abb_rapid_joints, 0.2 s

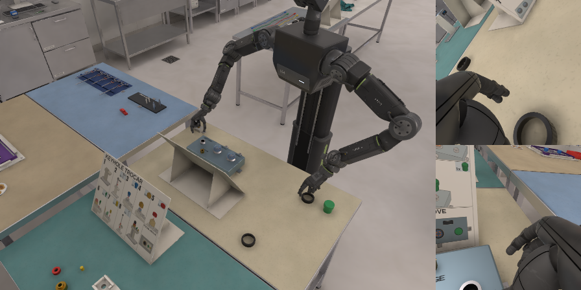R joints -1 63 -40 101 3 -26 106, 439 -331 116, 22 41 -88, 88 -47 0, 32, tips 13 8 104, 13 70 105, 5 37 62, -8 34 55, -18 33 50. L joints -17 71 -54 113 -33 -29 91, 244 296 59, 0 0 -100, -96 29 0, 81, tips 12 10 103, 20 -89 104, 5 -89 105, -8 -34 56, -18 -33 50. Torso joints 923. Base. Camera 1136 841 1154, -44 -63 -64, -81 59 -2
T_ROB_R: MoveAbsJ [-1.5,63.0,-39.8,100.6,2.7,-26.3,105.7], vmax, fine, tool0;
T_ROB_R: g_MoveTo 32.4;
T_ROB_R: Set_thumb [13.1,8.5,104.3];
T_ROB_R: Set_index [12.6,70.0,105.4];
T_ROB_R: Set_middle [5.4,36.8,62.0];
T_ROB_R: Set_ring [-8.1,34.1,55.2];
T_ROB_R: Set_little [-18.3,32.6,49.7];
T_ROB_L: MoveAbsJ [-16.8,70.8,-54.1,113.2,-32.9,-29.4,91.1], vmax, fine, tool0;
T_ROB_L: g_MoveTo 80.6;
T_ROB_L: Set_thumb [12.4,10.3,103.3];
T_ROB_L: Set_index [19.7,-88.7,104.5];
T_ROB_L: Set_middle [5.2,-89.1,105.1];
T_ROB_L: Set_ring [-8.0,-34.1,55.7];
T_ROB_L: Set_little [-18.2,-32.5,49.6];
Set_torso [922.8];
Set_base [0.0,0.0,0.0];

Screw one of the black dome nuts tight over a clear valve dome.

T_ROB_R: Set_thumb [13.1,8.1,104.4];
T_ROB_R: Set_index [12.6,70.6,105.4];
T_ROB_R: Set_middle [5.4,36.8,62.1];
T_ROB_R: Set_ring [-8.2,34.2,55.3];
T_ROB_R: Set_little [-18.1,32.9,49.2];
T_ROB_L: MoveAbsJ [-16.8,68.9,-54.0,110.6,-34.1,-28.3,91.4], vmax, fine, tool0;
T_ROB_L: g_MoveTo 77.6;
T_ROB_L: Set_thumb [12.4,6.2,104.3];
T_ROB_L: Set_index [19.7,-83.8,105.4];
T_ROB_L: Set_middle [5.4,-83.2,105.5];
T_ROB_L: Set_ring [-8.1,-34.2,55.2];
T_ROB_L: Set_little [-18.0,-32.5,49.6];
Set_base [0.0,-0.1,0.0];
